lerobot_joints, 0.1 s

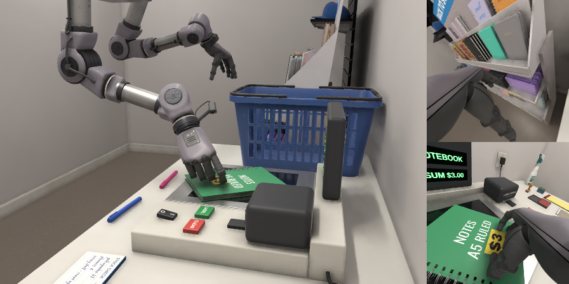R joints -13 -2 87 -35 -45 86, 409 -308 15, 29 18 -94, 48 -88 -2, 31, tips 15 15 109, 24 78 110, 5 43 69, -12 41 60, -27 38 55. L joints -35 8 140 -26 -85 61, 244 372 209, 3 -1 -100, -54 -84 -1, 96, tips 15 12 123, 26 -105 124, 5 -106 125, -16 -106 122, -40 -102 103. Torso joints 741. Base. Camera 644 -1154 329, -27 93 -24, 96 28 0
{"right_j1.pos": -13.2, "right_j2.pos": -2.4, "right_j3.pos": 87.2, "right_j4.pos": -35.4, "right_j5.pos": -44.6, "right_j6.pos": 86.2, "right_grip.pos": 32, "right_thumb_x.pos": 15.2, "right_thumb_y.pos": 14.7, "right_thumb_z.pos": 109.4, "right_index_x.pos": 23.7, "right_index_y.pos": 77.8, "right_index_z.pos": 110.1, "right_middle_x.pos": 5.0, "right_middle_y.pos": 43.4, "right_middle_z.pos": 68.5, "right_ring_x.pos": -11.5, "right_ring_y.pos": 41.3, "right_ring_z.pos": 60.4, "right_little_x.pos": -27.3, "right_little_y.pos": 38.3, "right_little_z.pos": 55.4, "left_j1.pos": -35.4, "left_j2.pos": 7.7, "left_j3.pos": 140.1, "left_j4.pos": -26.0, "left_j5.pos": -85.0, "left_j6.pos": 60.9, "left_grip.pos": 100, "left_thumb_x.pos": 15.0, "left_thumb_y.pos": 12.0, "left_thumb_z.pos": 123.1, "left_index_x.pos": 25.9, "left_index_y.pos": -105.4, "left_index_z.pos": 124.4, "left_middle_x.pos": 5.0, "left_middle_y.pos": -106.2, "left_middle_z.pos": 125.3, "left_ring_x.pos": -16.1, "left_ring_y.pos": -106.4, "left_ring_z.pos": 121.7, "left_little_x.pos": -39.7, "left_little_y.pos": -102.0, "left_little_z.pos": 103.2, "t1.pos": 740.6, "forward.pos": 0.0, "left.pos": 0.0, "turn_left.pos": 0.0}

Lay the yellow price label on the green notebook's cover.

{"right_j1.pos": -13.3, "right_j2.pos": -2.5, "right_j3.pos": 88.2, "right_j4.pos": -35.1, "right_j5.pos": -45.3, "right_j6.pos": 85.6, "right_grip.pos": 32, "right_thumb_x.pos": 15.2, "right_thumb_y.pos": 14.2, "right_thumb_z.pos": 110.4, "right_index_x.pos": 23.7, "right_index_y.pos": 78.2, "right_index_z.pos": 111.1, "right_middle_x.pos": 5.0, "right_middle_y.pos": 43.4, "right_middle_z.pos": 69.0, "right_ring_x.pos": -11.4, "right_ring_y.pos": 41.3, "right_ring_z.pos": 60.3, "right_little_x.pos": -27.0, "right_little_y.pos": 38.4, "right_little_z.pos": 55.4, "left_j1.pos": -35.4, "left_j2.pos": 7.7, "left_j3.pos": 140.1, "left_j4.pos": -26.0, "left_j5.pos": -85.0, "left_j6.pos": 60.9, "left_grip.pos": 100, "left_thumb_x.pos": 15.0, "left_thumb_y.pos": 11.9, "left_thumb_z.pos": 123.1, "left_index_x.pos": 25.9, "left_index_y.pos": -105.4, "left_index_z.pos": 124.4, "left_middle_x.pos": 5.0, "left_middle_y.pos": -106.2, "left_middle_z.pos": 125.3, "left_ring_x.pos": -16.1, "left_ring_y.pos": -106.4, "left_ring_z.pos": 121.7, "left_little_x.pos": -39.7, "left_little_y.pos": -102.0, "left_little_z.pos": 103.2, "t1.pos": 740.7, "forward.pos": 0.0, "left.pos": 0.0, "turn_left.pos": 0.0}
